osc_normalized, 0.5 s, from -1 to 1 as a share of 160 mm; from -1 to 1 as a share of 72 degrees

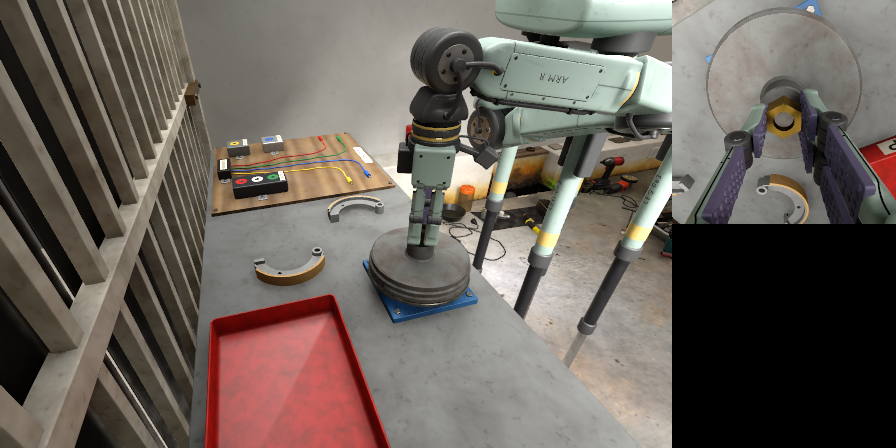R 512 380 110, 0 0 -100, 25 97 0, 26. Base. Camera 665 833 427, -3 -83 -55, -100 5 -3

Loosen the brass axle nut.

[0.000, -0.001, 0.000, 0.000, 0.000, -0.325, 0.38, 0.000, 0.000, 0.000]
